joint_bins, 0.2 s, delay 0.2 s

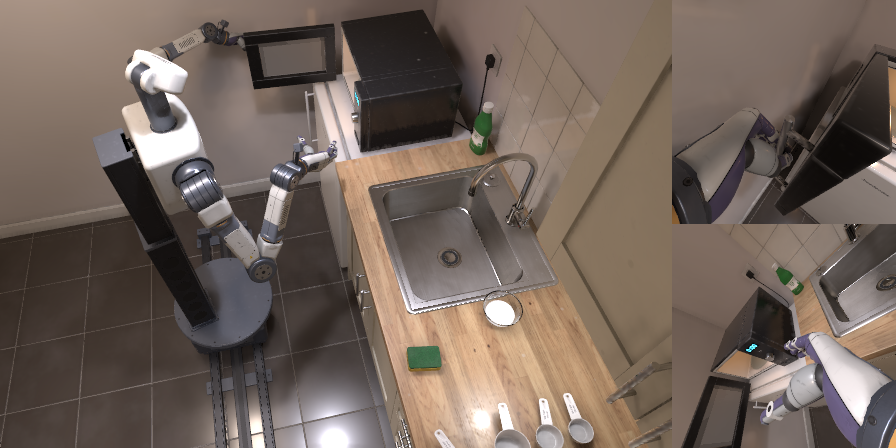R joints 12 18 -2 142 -144 77 -81, 487 -117 243, 39 91 -16, 85 -42 -31, 96, tips 15 -12 123, 21 106 124, 4 106 125, -13 107 122, -28 104 102. L joints -7 74 9 72 113 -40 13, 546 617 101, 43 -59 -68, -81 -58 0, 0, tips 11 -37 124, 17 -50 125, 4 -53 124, -13 -58 122, -28 -52 109. Torso joints 749. Base. Camera 11 -1254 1497, 24 53 -82, 89 -46 -3

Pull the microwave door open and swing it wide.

129 127 127 129 126 129 129 255 128 128 128 128 128 128 128 128 128 128 128 128 128 128 128 97 127 160 134 125 127 134 97 128 128 128 128 131 129 128 127 128 128 128 128 128 127 128 128 128 128 128
